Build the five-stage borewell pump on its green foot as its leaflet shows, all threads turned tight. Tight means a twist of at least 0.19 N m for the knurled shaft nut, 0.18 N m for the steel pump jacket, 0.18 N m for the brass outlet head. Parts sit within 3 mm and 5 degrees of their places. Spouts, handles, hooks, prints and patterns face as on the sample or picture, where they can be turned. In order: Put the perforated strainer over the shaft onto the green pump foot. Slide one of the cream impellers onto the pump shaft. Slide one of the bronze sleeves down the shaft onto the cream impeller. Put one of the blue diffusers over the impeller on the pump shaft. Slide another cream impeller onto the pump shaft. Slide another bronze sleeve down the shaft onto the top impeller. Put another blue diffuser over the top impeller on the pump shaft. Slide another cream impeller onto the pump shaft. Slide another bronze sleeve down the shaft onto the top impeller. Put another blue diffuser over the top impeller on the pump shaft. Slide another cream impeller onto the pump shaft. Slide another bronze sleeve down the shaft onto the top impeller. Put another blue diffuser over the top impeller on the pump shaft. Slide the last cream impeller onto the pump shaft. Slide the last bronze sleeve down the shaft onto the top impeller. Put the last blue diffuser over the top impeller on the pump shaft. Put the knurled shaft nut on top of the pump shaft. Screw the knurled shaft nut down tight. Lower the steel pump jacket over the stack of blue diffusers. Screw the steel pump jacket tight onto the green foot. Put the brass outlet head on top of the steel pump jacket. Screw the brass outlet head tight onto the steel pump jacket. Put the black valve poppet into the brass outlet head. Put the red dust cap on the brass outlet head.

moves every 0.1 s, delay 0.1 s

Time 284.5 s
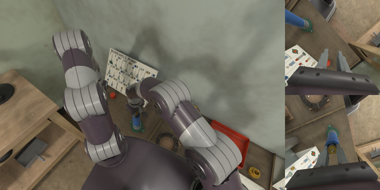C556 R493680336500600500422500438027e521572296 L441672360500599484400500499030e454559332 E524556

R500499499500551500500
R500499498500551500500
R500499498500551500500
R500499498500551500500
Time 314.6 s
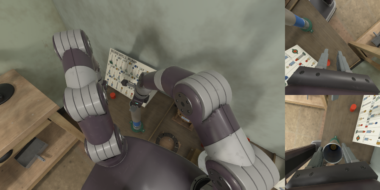C556 R491656338470595506525502597058e533556288 L441672361500599484400500499030e454559332 E524556

R500509499
R500508500
R501507500
R501506500501500501500
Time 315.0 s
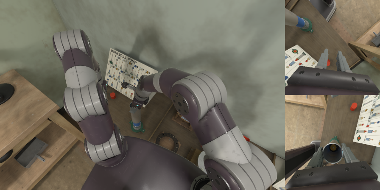C556 R491660338470595506525502597058e532558289 L441672361500599484400500499030e454559332 E524556

R501507500
R501509500
R500508500
R500508500
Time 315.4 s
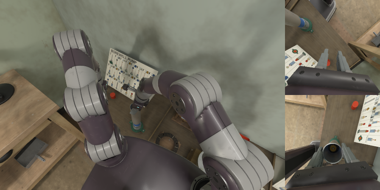C556 R491665338470595506525502597058e532561291 L441672361500599484400500499030e454559332 E524556

R501507500502500500500
R501507500
R500507500
R500508500
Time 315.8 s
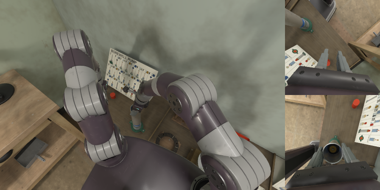C556 R491669338470595506525502597058e531563293 L441672361500599484400500499030e454559332 E524556

R501508500
R501508500
R500507500
R500506500
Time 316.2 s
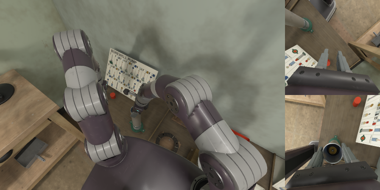C556 R491674338470595506525502597058e530566294 L441672361500599484400500499030e454559332 E524556

R500505501
R501504501
R500501501
hold
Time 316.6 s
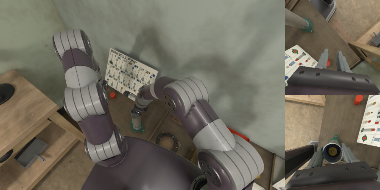C556 R491677338470595507525501597058e530568295 L441672361500599484400500499030e454559333 E524556

hold
R500500502501500500516
R500499501502499499500
R501499499501497495500
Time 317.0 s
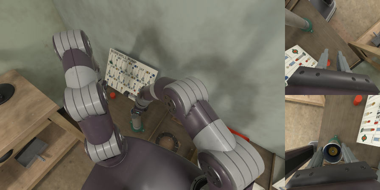C556 R491677338470595507525501597060e529568295 L441672361500599484400500499030e454559333 E524556

R503500496498495490500
R505500496497493486500
R505500496498493485500
R505501497498493485500
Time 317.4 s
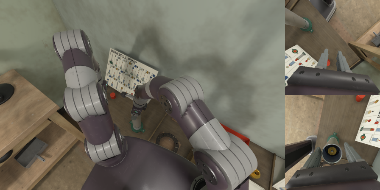C556 R492677337482598504518500598074e526569295 L441672360500599484400500499030e454559332 E524556

R504501498499492487496
R503500499500483492500
R501500499500473497500
R501499499500461499500
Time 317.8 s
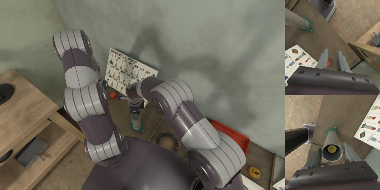C556 R493678337499600501501499600070e522571295 L441672360500599484400500499030e455559332 E524556

R501499498501453500500
R500499498501449500500
R500499499500448499500
R501499499500448499500
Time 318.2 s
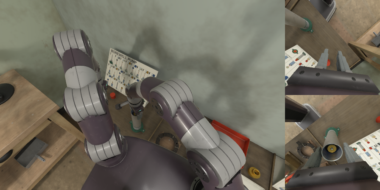C556 R493678337500600501439499580070e521571295 L441672360500599484400500499030e454559332 E524556

R501499499500448500500
R501499498500447500500
R500499498500448499500
R500499499501448499500
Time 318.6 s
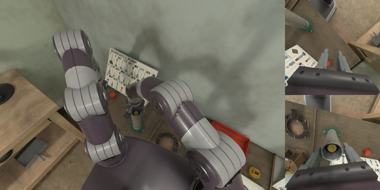C556 R493678337499600501401499513070e522571295 L441672360500599484400500499030e454559332 E524556

R500499499501448499500
R501499499500448499500
R501499498500449499500
R501499499500448499500
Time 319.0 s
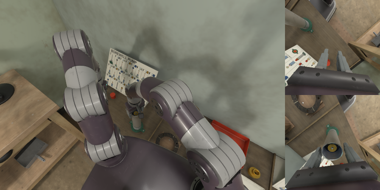C556 R493678337500600501421500439070e521571295 L441672360500599484400500499030e454559332 E524556

R501499499500448499500
R501499499500448500500
R500499498500448500500
R500499498501448499500
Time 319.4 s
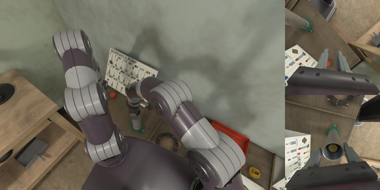C556 R493678337500600500486500401070e522571295 L441672360500599484400500499030e454559332 E524556

R500499498501448499500
R501499499500448500500
R501499499500448500500
R501499499501448499500
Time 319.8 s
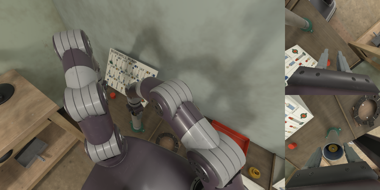C556 R493678337500600501561501421070e522571295 L441672360500599484400500499030e454559332 E524556

R500499498501448499500
R500499498500448499500
R501500499500449500500
R501500499500457500500
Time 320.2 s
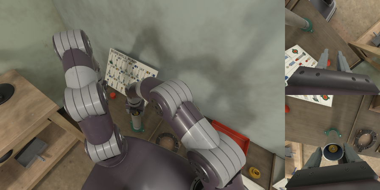C556 R493678337500600501599500487070e521571295 L441672360500599484400500499030e454559332 E524556

R501499499500467500500
R500499499501481500500
hold
hold
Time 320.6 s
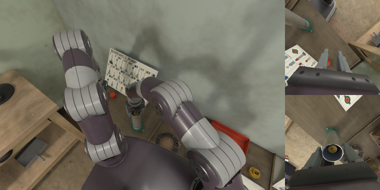C556 R493678337500600501593500536070e521571295 L441672360500599484400500499030e454559332 E524556

R501499498500500500484
hold
hold
hold
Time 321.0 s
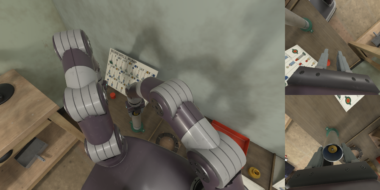C556 R493678337500600501593500537058e521571295 L441672360500599484400500499030e454559332 E524556

R500499499500503500500
R500499499500513500495
R500499499500526500500
R500499499500538501500
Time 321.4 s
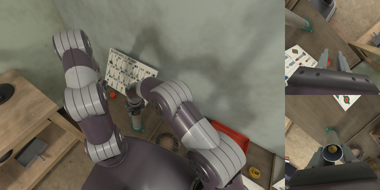C556 R493678337500600501596500529059e521571295 L441672360500599484400500499030e454559332 E524556

R500499498500546501500
R500499498500550501500
R499499498500550502500
R499499499500551502500
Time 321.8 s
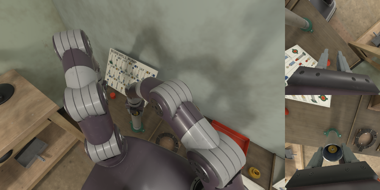C556 R494678337501600501593500464059e521571295 L441672360500599484400500499030e454559332 E524556

R499499499500551502500
R498499499501551502500
R498499499501551503500
R498499500501550503500
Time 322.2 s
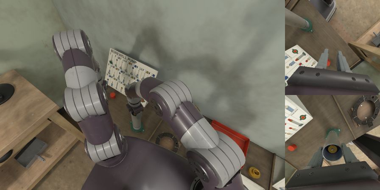C556 R494678337502600500542499409059e521572295 L441672360500599484400500499030e454559332 E524556

R498499500502551502500
R498499500502550502500
R498499501502551502500
R498499501502551502500
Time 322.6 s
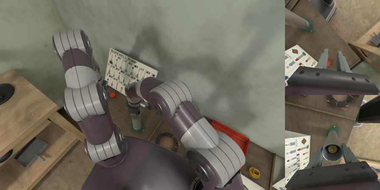C556 R494678336501600499468500405059e521572295 L441672360500599484400500499030e454559332 E524556

R498499501502551502500
R498499502502551502500
R498499502502551501500
R499499502502551501500
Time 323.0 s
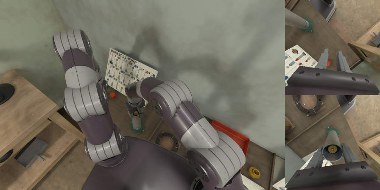C556 R494678336500600499411500454059e521572296 L441672361500599484400500499030e454559332 E524556

R499499502502550501500
R499499502502551501500
R500499502502551501500
R500499502502551500500
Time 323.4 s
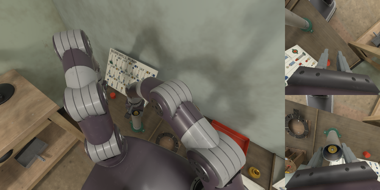C556 R493678336500600499404500529059e521572296 L441672361500599484400500499030e454559332 E524556

R500499502502550500500
R501499502502551500500
R501499502502551500500
R501499501502551500500
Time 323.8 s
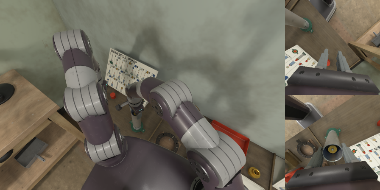C556 R493678336500600499451500587059e522572296 L441672361500599484400500499030e454559332 E524556

R501499501502550500500
R501499501501550500500
R501499500501550500500
R501499500501542500500
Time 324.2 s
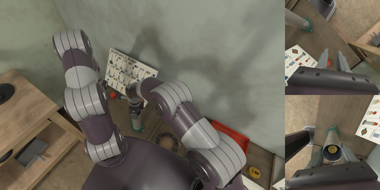C556 R493678337500600500525500597059e522572295 L441672361500599484400500499030e454559332 E524556

R501499500501532500500
R501499499501518500500
R501499499501506500500
hold
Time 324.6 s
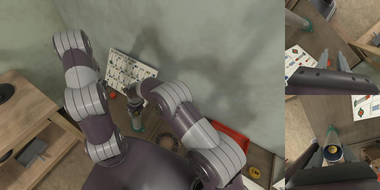C556 R493678337500600500567500574059e522572295 L441672360500599484400500499030e454559332 E524556

hold
R501499499501500500511
hold
hold
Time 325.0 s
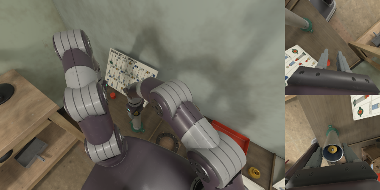C556 R493678337500600500568500573070e522572295 L442672360500599484400500499030e454559332 E524556

hold
R500499499501493500500
R500499499501481500500
R501499499500468500500
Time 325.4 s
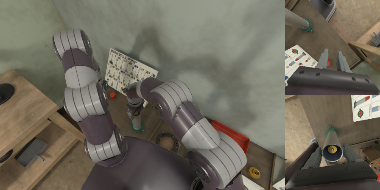C556 R493678337500600501562499578070e522572295 L441672360500599484400500499030e454559332 E524556

R501499499500457499500
R501499499500451499500
R500499498500449499500
R500499498500449500500
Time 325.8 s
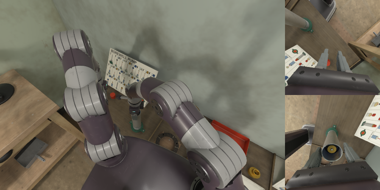C556 R493678337500600501502499600070e522572295 L441672360500599484400500499030e454559332 E524556

R501499498500449500500
R501499499501449500500
R501499499501449499500
R500499499500449499500
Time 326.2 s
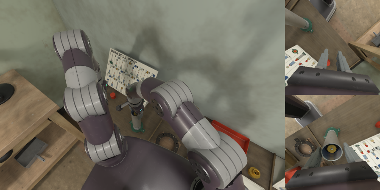C556 R493678337499600501432499573070e522572295 L441672360500599484400500499030e454559332 E524556

R500499499500449499500
R501500499500449499500
R501500498500449499500
R501499498500449500500
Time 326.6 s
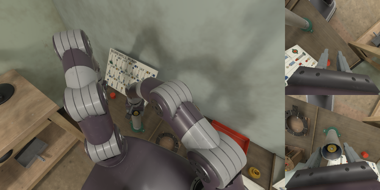C556 R493678337500600501400500505070e522572295 L441672360500599484400500499030e454559332 E524556

R500499498500449500500
R500499499501449499500
R500499499501449499500
R501499499500449499500
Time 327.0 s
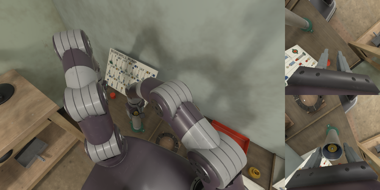C556 R493678337500600501424501434070e521572295 L441672360500599484400500499030e454559332 E524556

R501499499500449499500
R501499499500450500500
R501499498500449500500
R501499498501448499500
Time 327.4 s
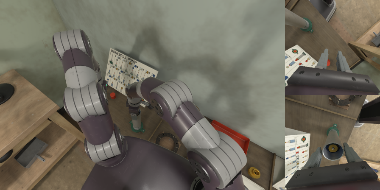C556 R493678337499600500491500400070e522572295 L441672360500599484400500499030e454559332 E524556

R500499498501449499500
R500499499500450499500
R500499499500449499500
R501499499501449500500
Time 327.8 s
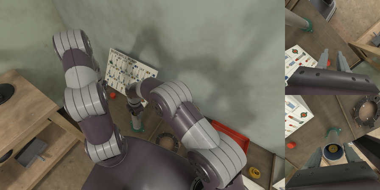C556 R493678337500600501563500422070e522572295 L441672360500599484400500499030e454559332 E524556

R501499499501449500500
R501499498500449499500
R500499498500450499500
R500499499500454500500
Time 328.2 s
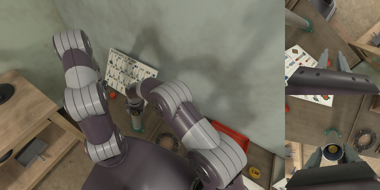C556 R493678337500600501599500488070e521572295 L441672360500599484400500499030e454559332 E524556

R501499499500462500500
R501499499501474500500
R501499498501489500500
hold
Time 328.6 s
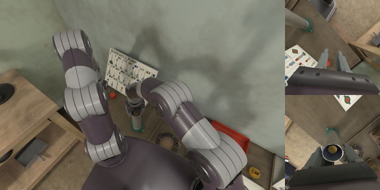C556 R493678337500600501593500536070e522572295 L441672360500599484400500499030e454559332 E524556

R500499499500500500500
R500499499500500500484
hold
hold
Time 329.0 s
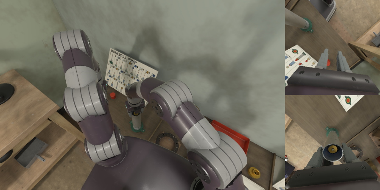C556 R493678337500600501593500536059e522572295 L441672360500599484400500499030e454559332 E524556

hold
R500500499500507500500
R500500499500519500500
R500500499500532501500
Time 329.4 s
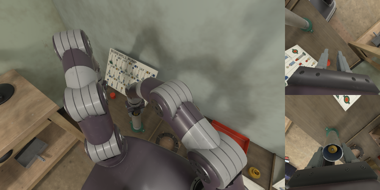C556 R493678337500600501596500529059e521572295 L441672360500599484400500499030e454559332 E524556

R500500499500543501500
R500500498500549501500
R499500498500551502500
R499500499500551502500
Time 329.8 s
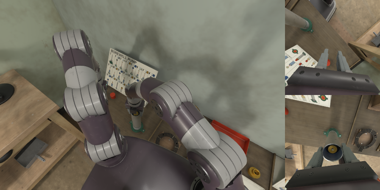C556 R493678337501600501594500465059e521572295 L441672360500599484400500499030e454559332 E524556

R499500499500551502500
R498500499501551502500
R498500499501551502500
R498500499501551503500
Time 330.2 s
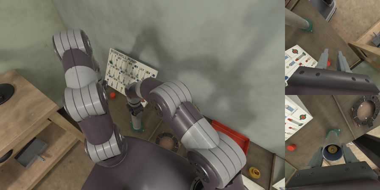C556 R494678337501600500543499410059e521572295 L441672360500599484400500499030e454559332 E524556

R498500500502552503500
R498500500502551502500
R498500500502551502500
R498500501502551502500
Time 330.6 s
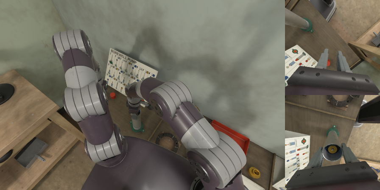C556 R494678336501600499469500405059e521572295 L441672361500599484400500499030e454559332 E524556

R498500501502551502500
R498500501502552501500
R498500502502552501500
R499500502502552501500
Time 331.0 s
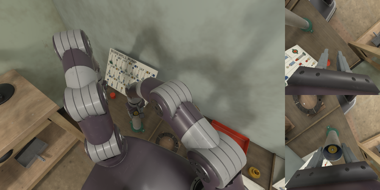C556 R493678336500600499411500454059e521573296 L441672361500599484400500499030e454559332 E524556

R499500502502551501500e498497501 Le500500499
R499500502502551501500
R499500502502551501500
R500500502502551501500
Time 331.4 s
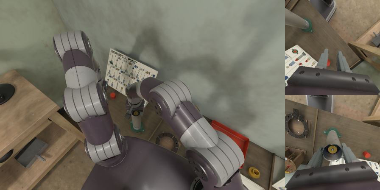C556 R493679336500600499404500528059e521572296 L441673361500599484400500499030e454560332 E524556

R500500502502551500500
R500500502502551500500
R501500502502552500500
R501500501502551500500
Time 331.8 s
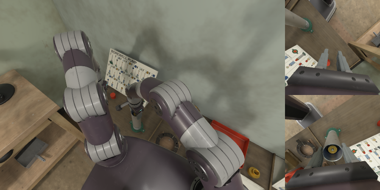C556 R493679337500600499450500587059e521572296 L441673361500599484400500499030e454560332 E524556

R501500501501552500500
R501500501501552500500
R501500500501551500500
R501500500501546500500
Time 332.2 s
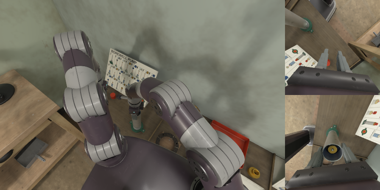C556 R493679337500600500525500597059e521573296 L441673361500599484400500499030e454559332 E524556

R501500500501538500500
R501500500501525500500
R501500499501511500500
hold
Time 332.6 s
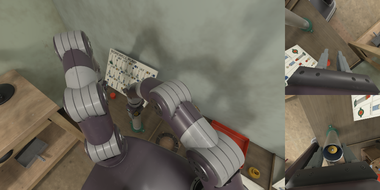C556 R493679337500600500567500574059e521573296 L441673361500599484400500499030e454559332 E524556

hold
R501500499501500500511
hold
hold
